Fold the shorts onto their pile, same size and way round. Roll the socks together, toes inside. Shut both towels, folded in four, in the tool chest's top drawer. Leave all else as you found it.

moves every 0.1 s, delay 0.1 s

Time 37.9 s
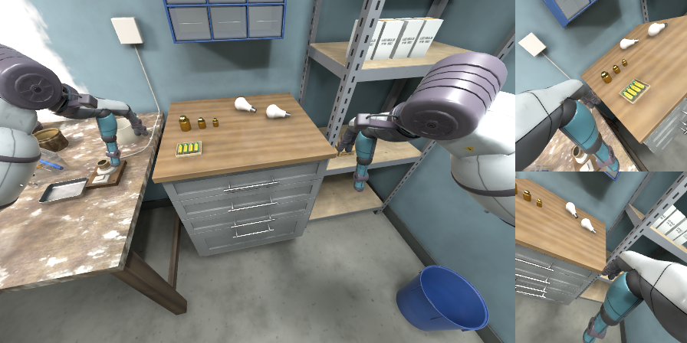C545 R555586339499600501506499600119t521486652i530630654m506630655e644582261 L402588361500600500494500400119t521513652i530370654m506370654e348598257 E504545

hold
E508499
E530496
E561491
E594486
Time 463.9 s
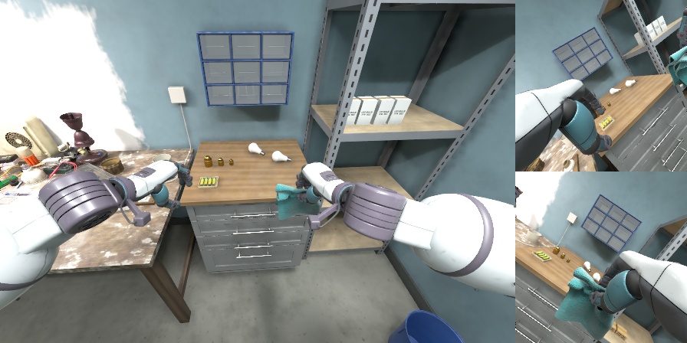C538 R531604356490588546482453587001t535548652i529574655m506565652e649580265 L438603353512591540475542413050t521477653i529407655m506407655e339598238 E500537

B518488527
B513490521
B509493514
B505497508
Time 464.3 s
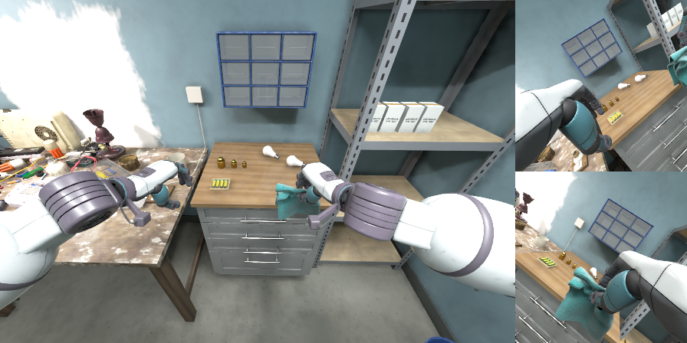C538 R531604356490588546482453587001t536548652i529574655m506565652e649580264 L438603353512591540475542413050t521477653i529407655m506407655e339597238 E500537

hold
hold
hold
Rt490523491
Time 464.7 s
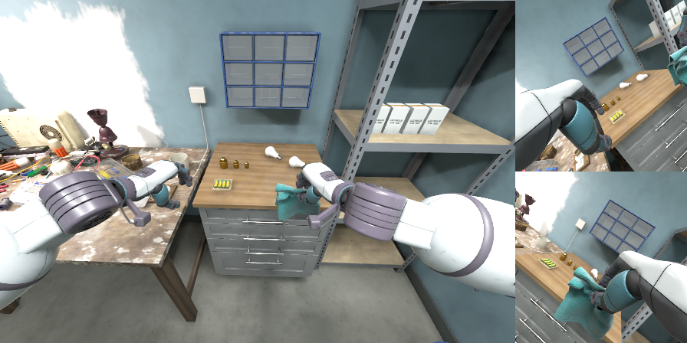C538 R531604356490588546482453587000t536548652i529574655m506564652e649580265 L438603353512591541475542413050t521477653i529407655m506407655e339598239 E500537

hold
hold
R500500500500499499500i500479493m500497499
hold
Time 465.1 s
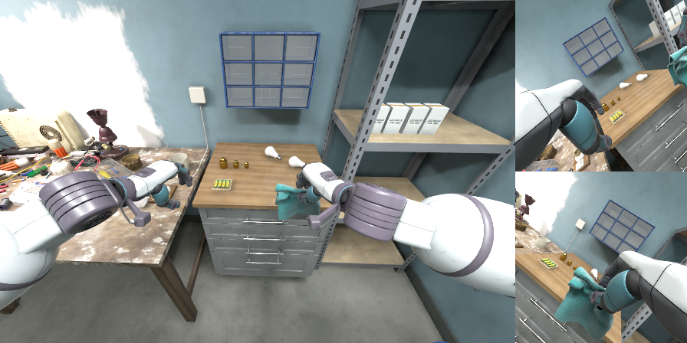C538 R531604356490588546482453587000t536549652i529574655m506565652e649580265 L438603353512591541475542413050t521477653i529407655m506407655e339598238 E500537

hold
Rt490525490i500479492
Rm500497499
hold
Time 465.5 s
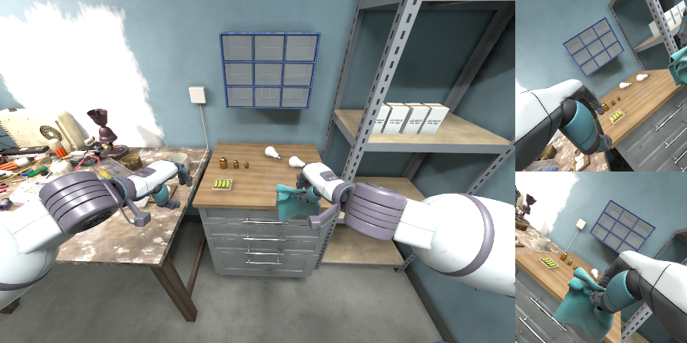C538 R531604356490588546481453586000t536548653i529573655m506564652e649580265 L438603353512591541475542413050t521477653i529407655m506407655e339598239 E500537

Ri500479492
hold
hold
hold
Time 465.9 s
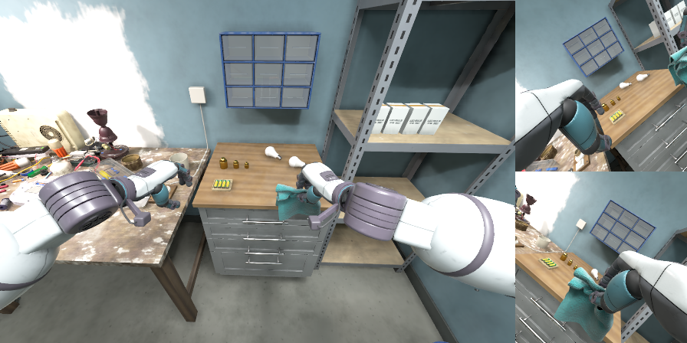C538 R531604356490588546481453586000t535548653i529573655m506563652e649580265 L438603353512591541475542413050t521477653i529407655m506407655e339598239 E500537

hold
hold
hold
hold
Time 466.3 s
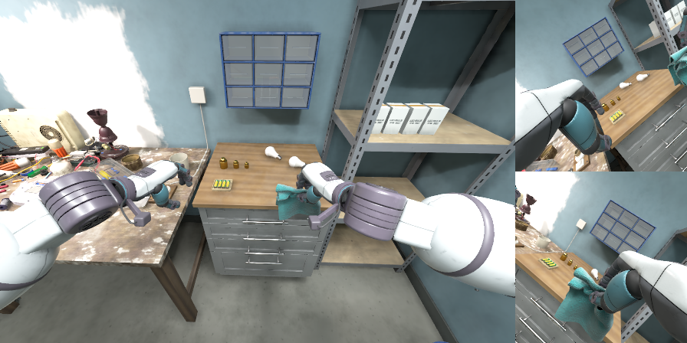C538 R531604356490588546481453586000t535548653i529573655m506563652e649580265 L438603353512591541475542413050t521477653i529407655m506407655e339598239 E500537

hold
hold
hold
hold
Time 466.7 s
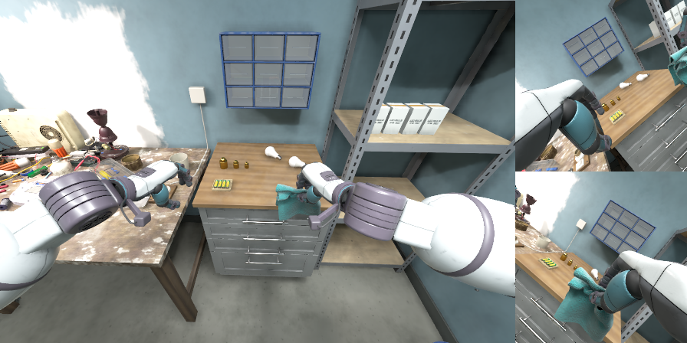C538 R531604356490588546481453586000t535548653i529573655m506563652e649580265 L438603353512591541475542413050t521477653i529407655m506407655e339598239 E500537

hold
Rt490524491i501480493
Rt489521492i501482493m501499499 Le495488501
Rt489519493i500483494m501499500 Le490478502
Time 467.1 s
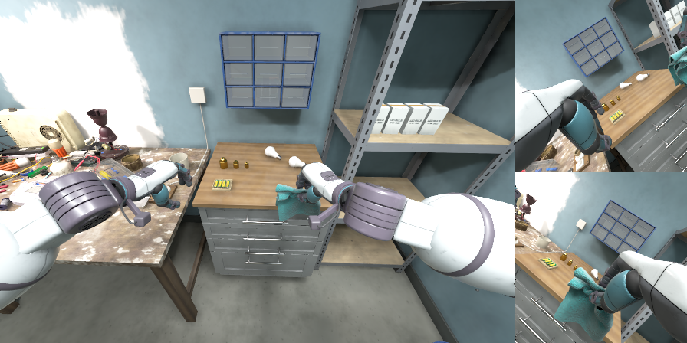C538 R531604356490588546481453586000t536548653i529573656m506563652e649580265 L438603353512591540475542413050t521477653i529407655m506407655e339598239 E500537

Rt488518494 Le490475503
Rt488517494i500484495m500499500 Le491477503
Rt488516495i501485495 Le493478503
Le493479502
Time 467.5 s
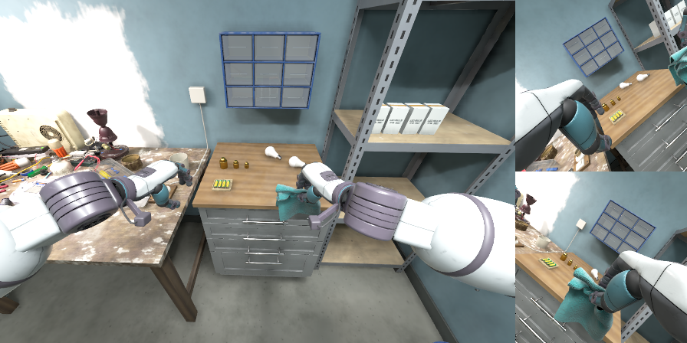C538 R531604356490588546481453586001t535547653i529573656m506564653e649580265 L438603353512591541475542413050t521477653i529407655m506407655e334586240 E500537

Rt488516495 Le494479502
Le495480503
Le496482503
Le497484503
